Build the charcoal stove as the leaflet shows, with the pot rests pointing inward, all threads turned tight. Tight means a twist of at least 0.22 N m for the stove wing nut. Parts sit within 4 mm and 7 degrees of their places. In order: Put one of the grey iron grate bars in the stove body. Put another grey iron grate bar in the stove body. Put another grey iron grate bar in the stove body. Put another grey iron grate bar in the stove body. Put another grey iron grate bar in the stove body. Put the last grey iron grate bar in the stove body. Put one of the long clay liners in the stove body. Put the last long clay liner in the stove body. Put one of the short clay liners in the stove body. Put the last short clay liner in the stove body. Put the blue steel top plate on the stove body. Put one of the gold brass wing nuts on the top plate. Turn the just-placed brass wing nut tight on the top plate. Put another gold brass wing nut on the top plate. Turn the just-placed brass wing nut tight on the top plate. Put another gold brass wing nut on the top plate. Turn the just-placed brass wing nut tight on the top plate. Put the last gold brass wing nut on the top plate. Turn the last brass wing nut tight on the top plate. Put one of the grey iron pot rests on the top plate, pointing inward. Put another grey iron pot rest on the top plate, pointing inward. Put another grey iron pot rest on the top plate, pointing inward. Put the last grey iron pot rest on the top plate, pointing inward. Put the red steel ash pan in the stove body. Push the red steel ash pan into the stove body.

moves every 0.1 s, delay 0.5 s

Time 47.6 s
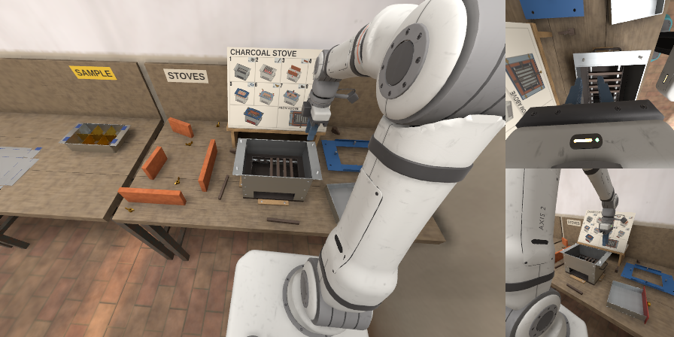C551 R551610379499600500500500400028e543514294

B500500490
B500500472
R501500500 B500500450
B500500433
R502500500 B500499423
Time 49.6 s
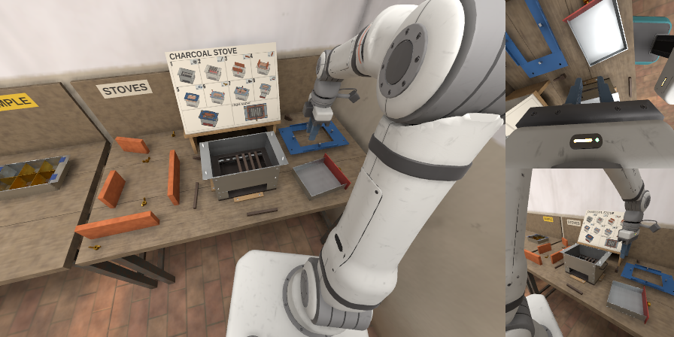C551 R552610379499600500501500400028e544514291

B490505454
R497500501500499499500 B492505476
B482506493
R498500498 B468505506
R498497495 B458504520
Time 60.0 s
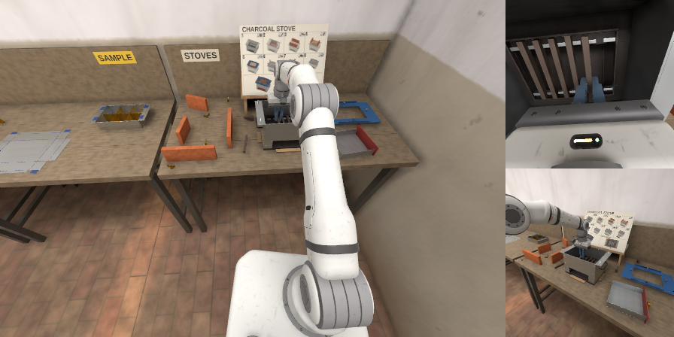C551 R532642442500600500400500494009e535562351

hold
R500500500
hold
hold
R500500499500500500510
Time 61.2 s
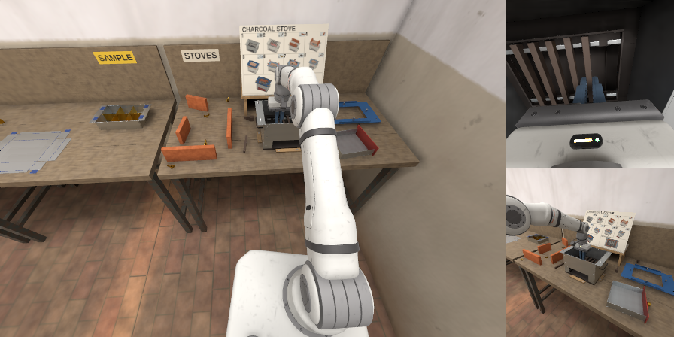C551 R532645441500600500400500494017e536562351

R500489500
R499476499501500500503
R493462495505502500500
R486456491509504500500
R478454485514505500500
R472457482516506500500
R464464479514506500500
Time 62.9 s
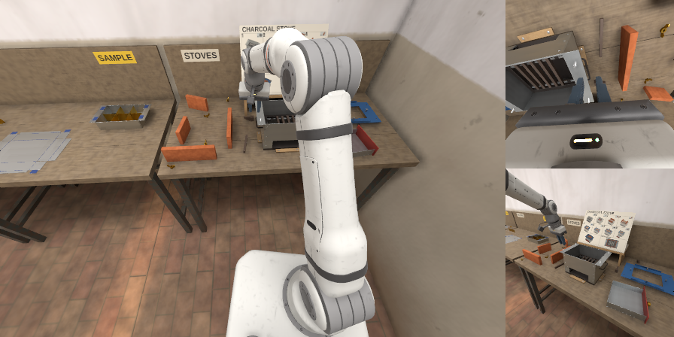C551 R500618421502596529400500506022e522529320

R500549513
R502535513
R501521508
R500510504
R500505502
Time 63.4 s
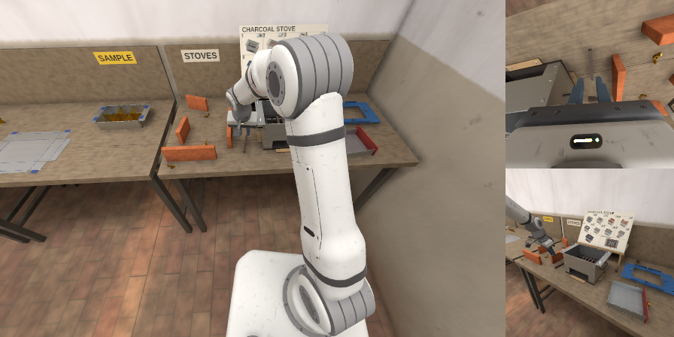C551 R491641411503594534400500508022e516533322

R500502501
hold
hold
R500509503
R500518506
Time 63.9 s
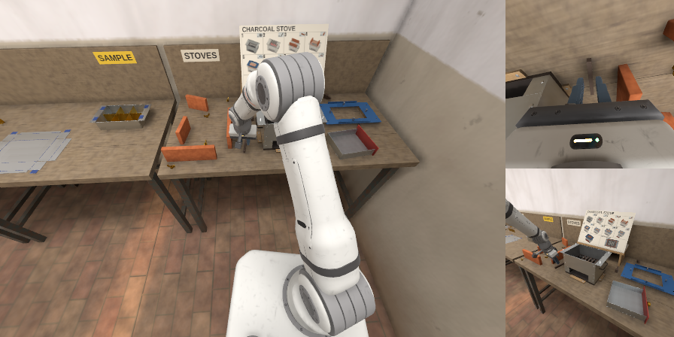C551 R491654416503594534400500508022e514539329

R500520507
R500514506
R500509503
R500505502
hold
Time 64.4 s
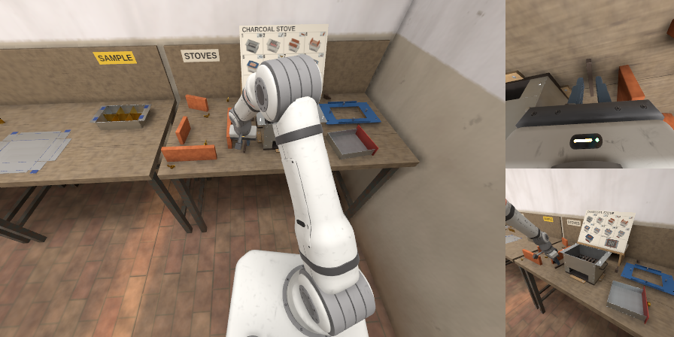C551 R491658417503594534400500508022e514542332

R500500500
hold
hold
R500500500500500500478
hold
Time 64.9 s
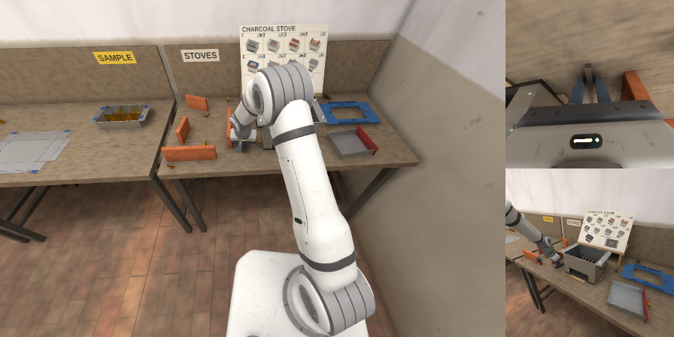C551 R491663419503594534400500508022e513545335

hold
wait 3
R501498498
R501494495
R502492491
R503493486
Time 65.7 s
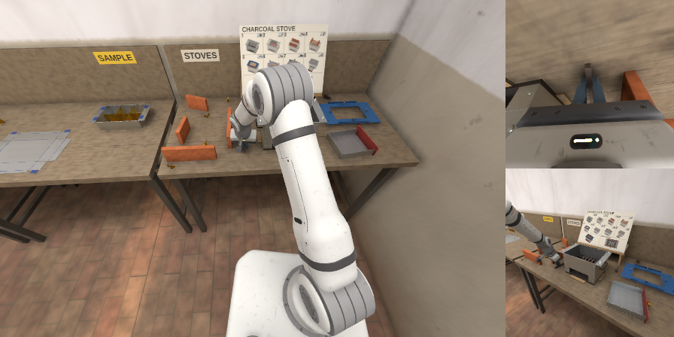C551 R491663419503594534400500508010e513545335

R504496485
R503500489
R502502495
R501503498
R500501500
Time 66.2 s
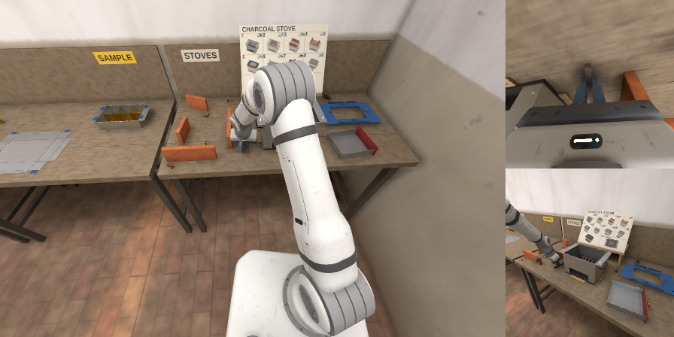C551 R492661416503594534400500508009e514542332

hold
hold
hold
R500501500
R500502500
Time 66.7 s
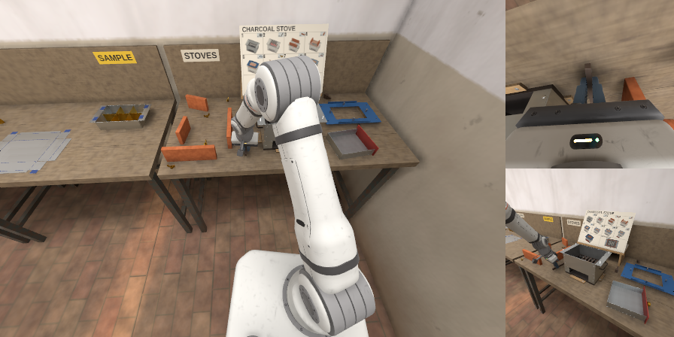C551 R493662412503594534400500508009e514541331

R500504500
R500504500
R500504500
R500499500
hold
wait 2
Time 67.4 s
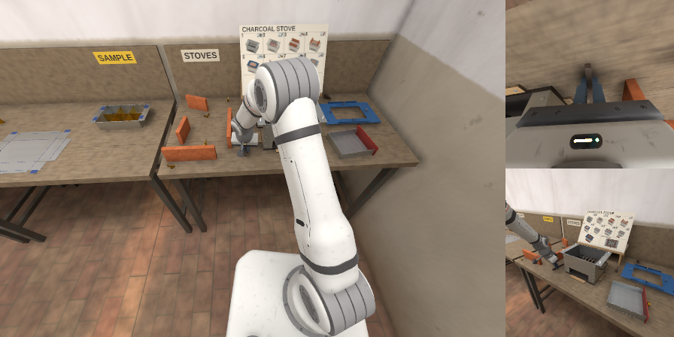C551 R493663413503594534400500508009e514542332

hold
hold
R500500499500500500517
hold
hold
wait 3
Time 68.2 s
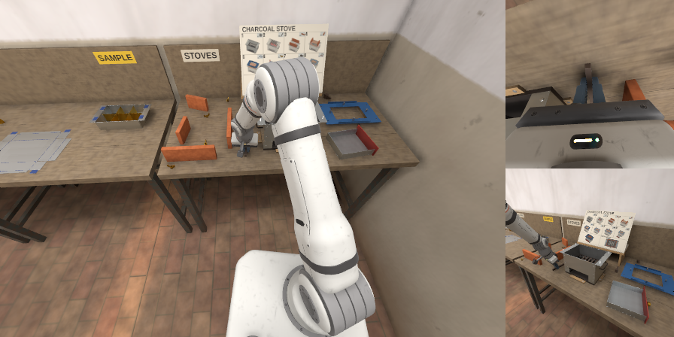C551 R493663413503594534400500508009e514542332

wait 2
R500492500
R501484501500500500497
R501478502498502500500
R501479504496503500500
R499486505496503500500
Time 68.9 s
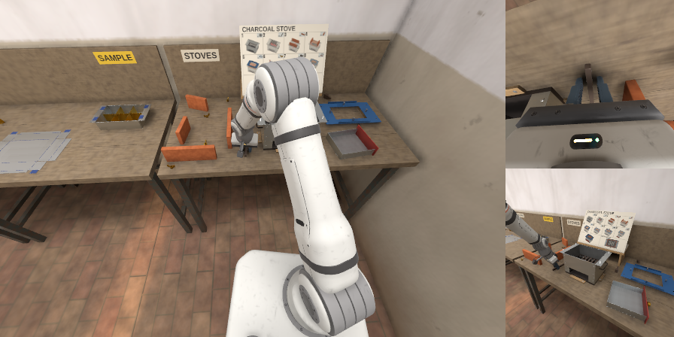C551 R493663413503594534400500508026e514542332

R499494505496503500500
R500500503
hold
R501501500
hold
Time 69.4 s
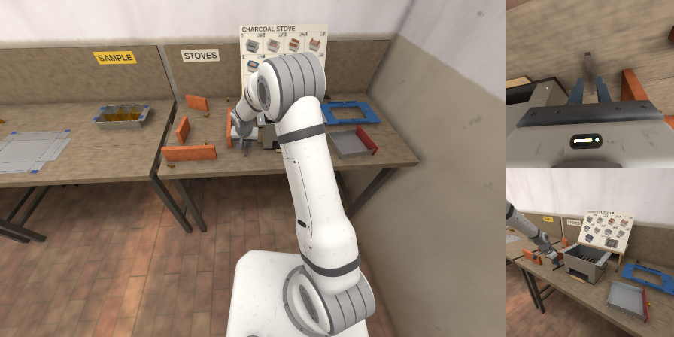C551 R493655414504595530401500511023e515539329

hold
R500506502
R500512504500500501500
R500516505
R500516505
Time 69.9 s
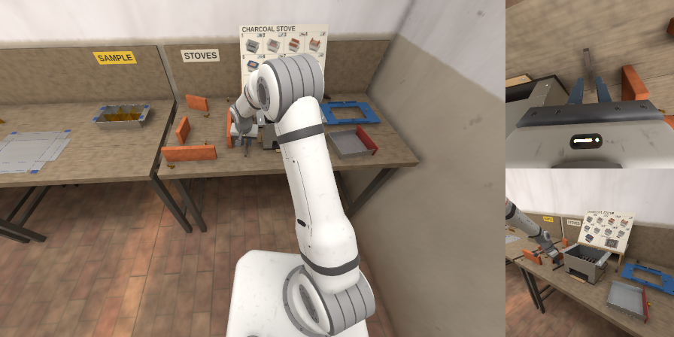C551 R493655415504596528401501512023e515540330

R500513503
R500510503
R501505502
R501503501
hold
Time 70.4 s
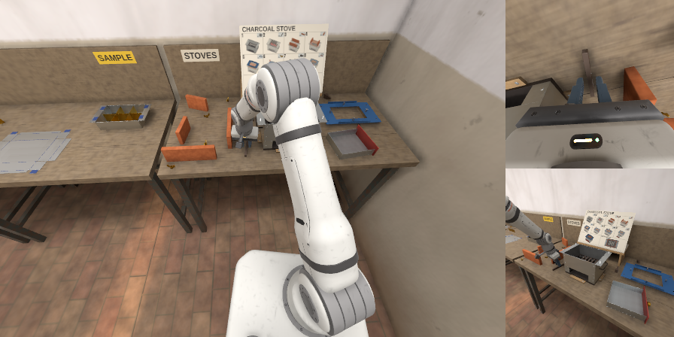C551 R493660416503596528401500512023e515542333

hold
hold
R500500500501500500477
hold
R499500500500500500500
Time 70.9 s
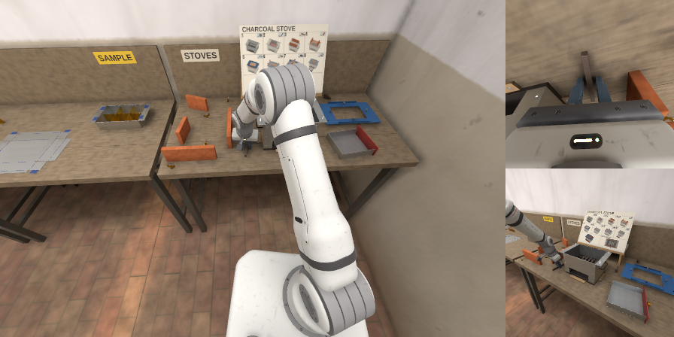C551 R494664418503596528401500512023e514546336

hold
hold
hold
R501497497
R501492492
R501490489
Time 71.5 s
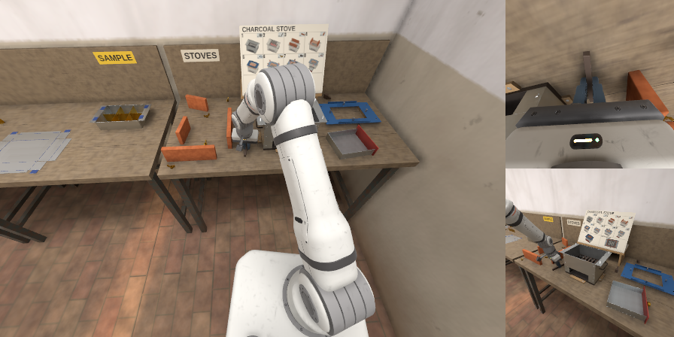C551 R493664418503596529401500513009e514546335

R501494487
R500499491
R500502495
R500502499
hold
hold
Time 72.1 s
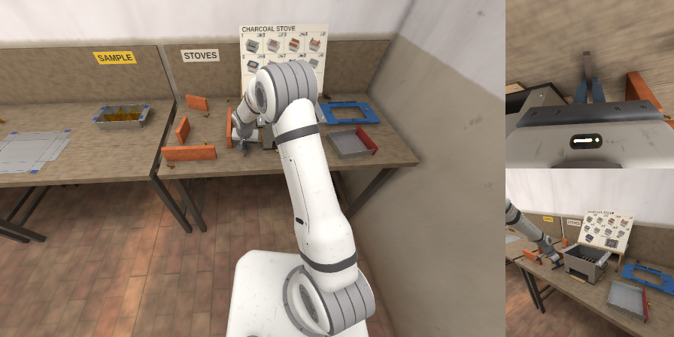C551 R494661415503596529401500512009e514542333

hold
R500501499
R500503499
R500504499
R500504499
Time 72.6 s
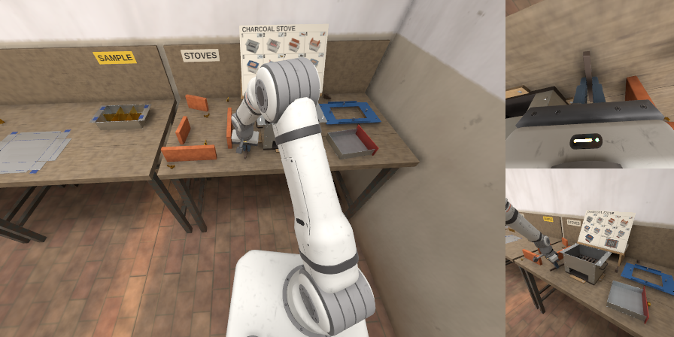C551 R494662413503596528401500512009e514542332

R500504499
R500504500
R500499500
hold
hold
hold
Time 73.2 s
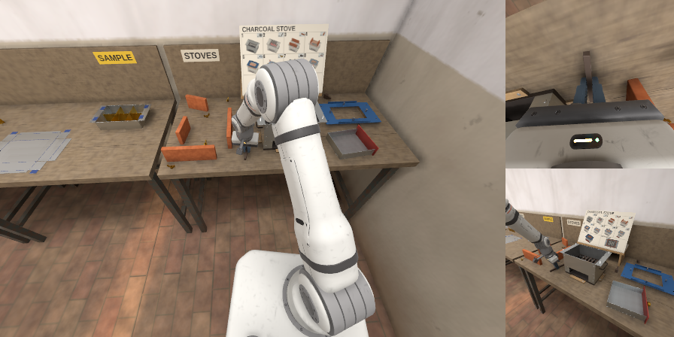C551 R494664412503596529401500513009e514543333

hold
hold
R500500500500500500519
hold
hold
hold
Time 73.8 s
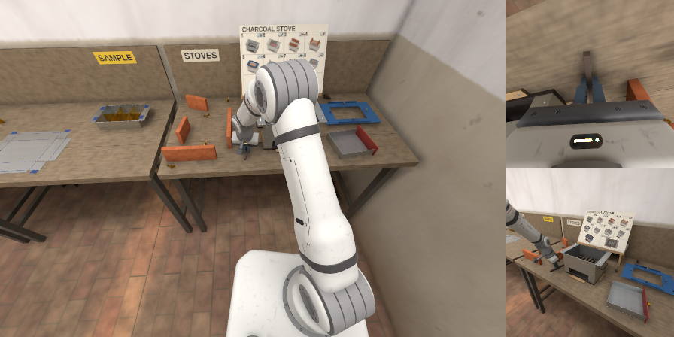C551 R494664412503596528401500513009e514543333

hold
hold
hold
hold
R500490499
R499480498499500500500
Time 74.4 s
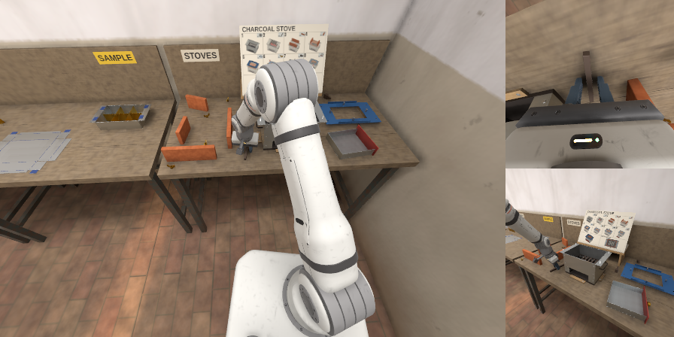C551 R494664413503596528401500513028e514543333

R497474491494501500500
R495477484488501501500
R496485484484500502500
R499494488483500502500
R501500494486500502500
R502503499491500501500
R501503500
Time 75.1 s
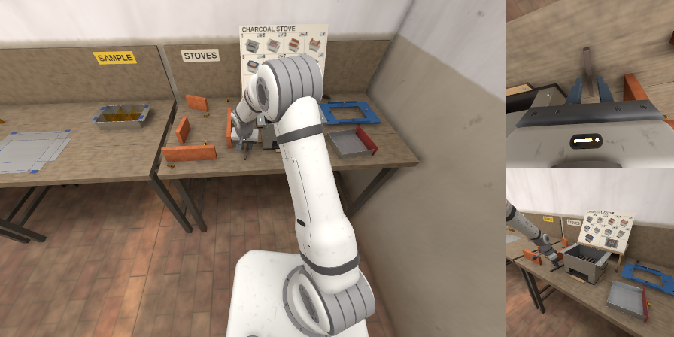C551 R493656410504597523401500513028e515539329

R501503500499500500500
R500502500
hold
hold
hold
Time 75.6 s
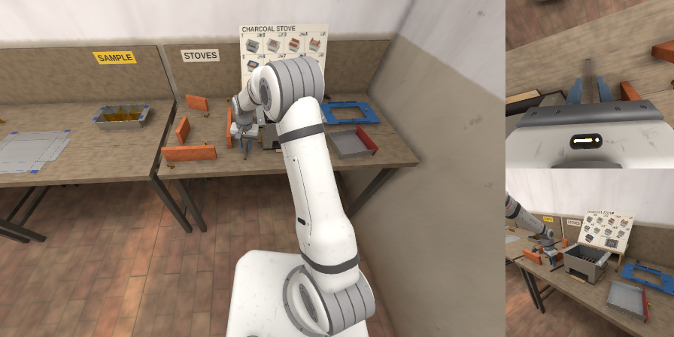C551 R493654406501600501401501513028e516542333

R500506500499500500500
R500512500
R500517500
R501516500500500501500
R501514499
R500510500
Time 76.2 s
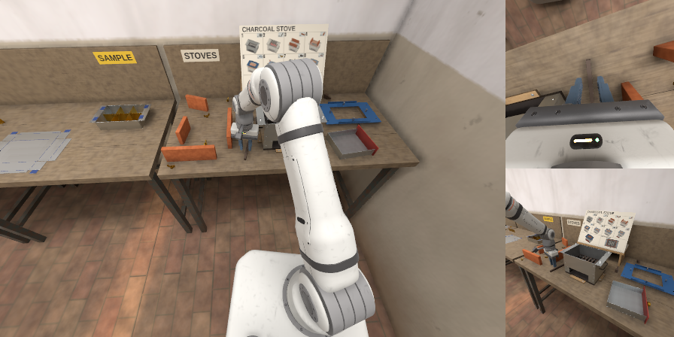C551 R493655406501600501401501513028e516543334

R500506500
R500503500
hold
hold
hold
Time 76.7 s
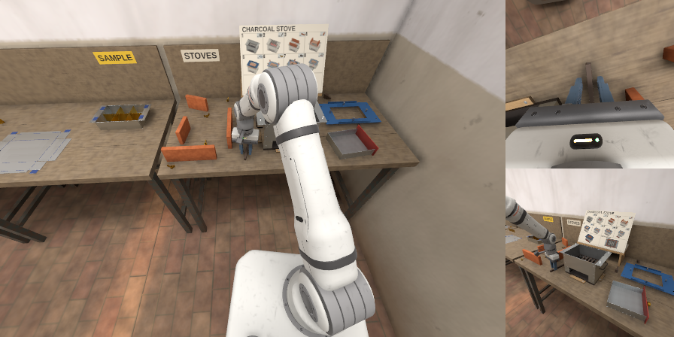C551 R493663406500600499401500513028e515547337

R500500500500500500472
hold
hold
hold
hold
hold
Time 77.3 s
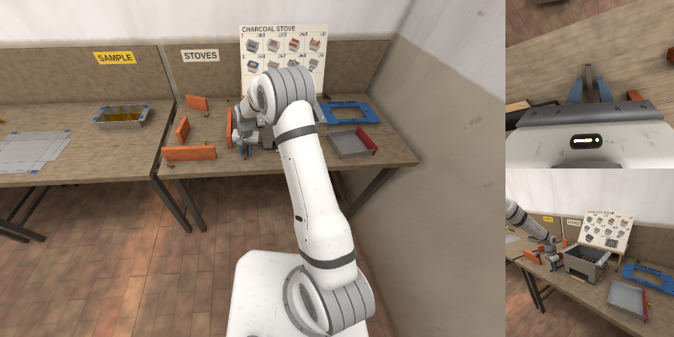C551 R493664406500600500401500513027e515547337

R500493500
R500483500
R500468500
R500454499
R500445499
R500442500
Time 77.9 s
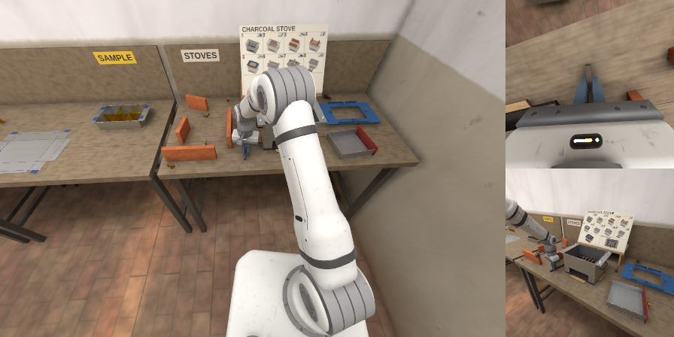C551 R493664406500600499401500513009e515547337

R502443503500499500500
R506445506
R513450513500498500500
R523458522500497500500
R532469530500496500500
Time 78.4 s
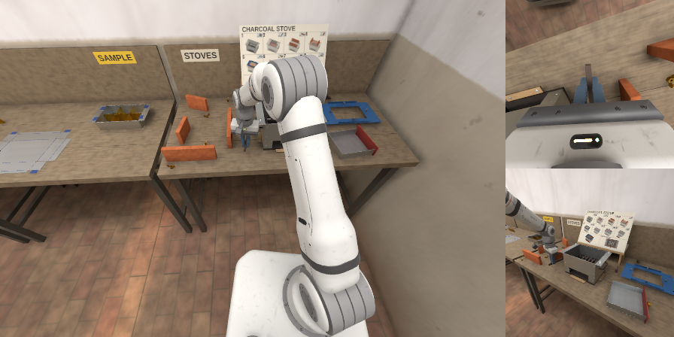C551 R493643406500600500401500513009e518537329

R539480533500494500500
R542493532500493500500
R542510529500492499500
R539525524500493499500
R533535519501494500500
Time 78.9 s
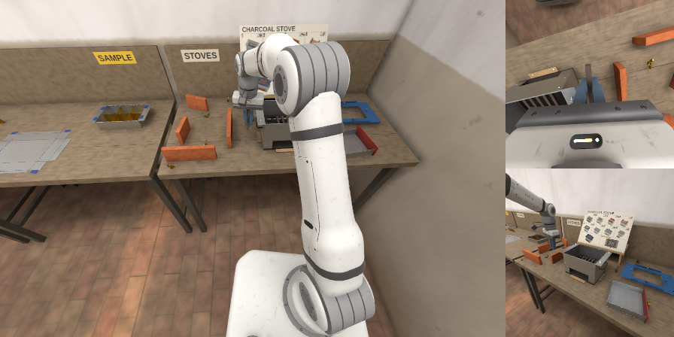C551 R500618413500600500400500510009e524535328

R524539513501496500500
R515540508501497500500
R507535504
R503525501
R501513500
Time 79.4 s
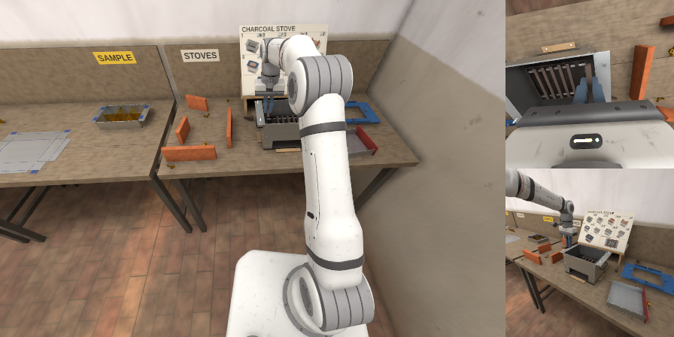C551 R521621427500600499400500497009e531544339

R500507499
R500504500
hold
hold
hold
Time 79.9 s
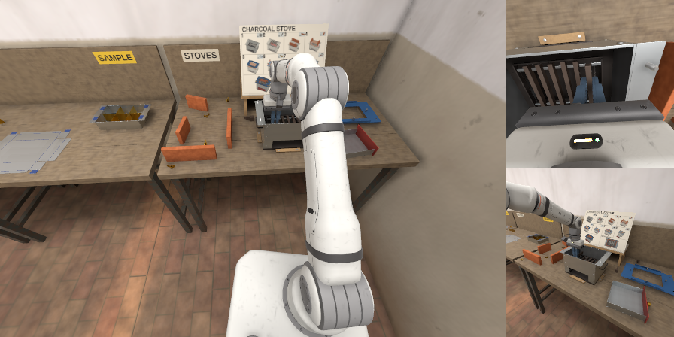C551 R526638431500600500400500494009e533550343

hold
hold
R499503499
R499507499
R499509500
R500507500
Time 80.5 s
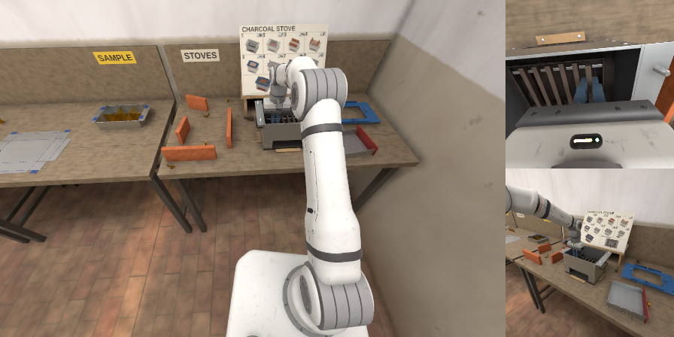C551 R527640431500600500400500494009e533550344

R500505500
R500504500
R500503500
hold
R500500499
hold
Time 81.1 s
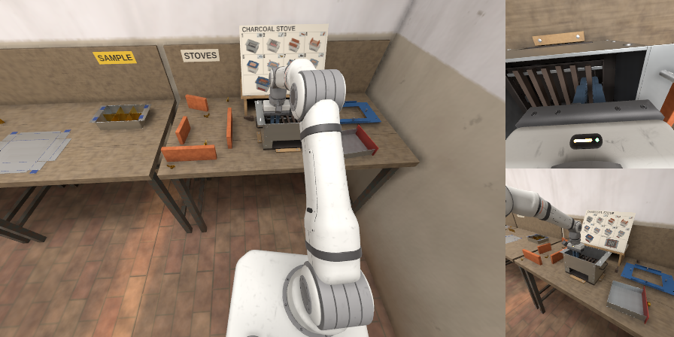C551 R526644431500600500400500494009e533552344

hold
hold
R500500500500500500510
hold
hold
hold
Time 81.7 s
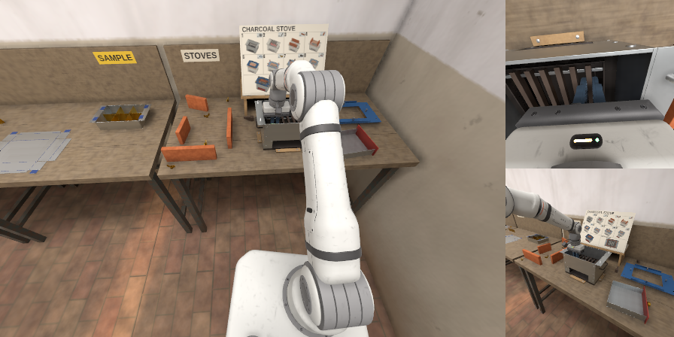C551 R526645431500600500400500494009e533552345

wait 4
R500489500
R500477500
R500463500
R498455499500500500523
R490452500502500500500
R480455501504501500500
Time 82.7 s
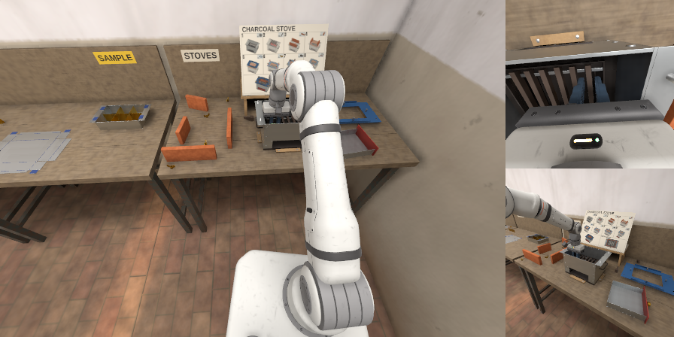C551 R526645431500600500400500494019e533552344

R466468503506501500500
R455482504507501500500
R448494504506500500500
R447501504504500500500
R450511504
